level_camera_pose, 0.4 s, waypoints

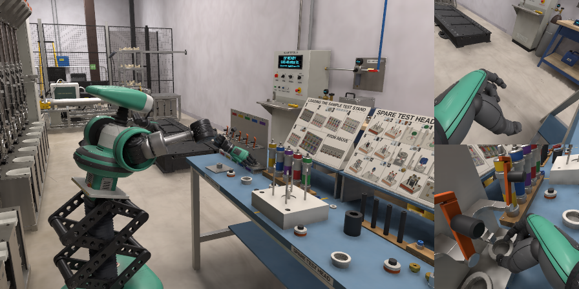R 197 555 1777, 61 67 42, 56 0 -83, 17, tips 15 24 124, 15 68 125, 6 44 74, -10 40 66, -21 39 59. L -344 487 2172, 73 68 -2, -2 -1 -100, 52, tips 15 -1 124, 15 -92 125, 6 -44 74, -10 -40 66, -21 -39 60. Base. Camera 1407, 0 25 97, 100 0 0
R549639694561567542556500417017t500500500i500500500m500500500r500500500l500500500 L414622793573568498498499400052t500500500i500500500m500500500r500500500l500500500 B500500500

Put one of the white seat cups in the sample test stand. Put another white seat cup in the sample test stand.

R536628684560568543558500419047t500479500i499522500m500500501
